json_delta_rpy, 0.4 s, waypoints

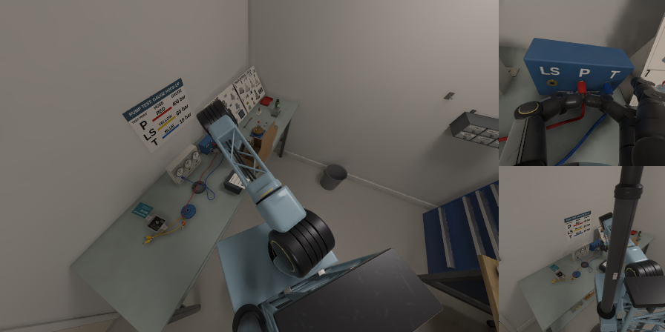R 947 75 51, 77 42 -49, 54 -83 14, 1, tips 0 -11 158, 30 95 177, 0 13 161, -30 94 177. Base. Camera 8 174 988, 56 -23 -80, -38 -93 0

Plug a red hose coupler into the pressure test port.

{"arm": {"position": {"x": -3.5, "y": -2.0, "z": 0.0}, "rotation": {"roll": 0.2, "pitch": -0.2, "yaw": 0.3}, "grip": 0.00, "thumb": {"thumb_x": 0.0, "thumb_y": 16.7, "thumb_z": -11.4}, "index": {"index_x": 0.0, "index_y": -0.8, "index_z": 0.1}, "middle": {"middle_x": 0.0, "middle_y": -29.5, "middle_z": -20.9}, "ring": {"ring_x": 0.0, "ring_y": -0.5, "ring_z": -0.3}}, "base": {"forward": 0.4, "left": 0.0, "turn_left": 0.1}}
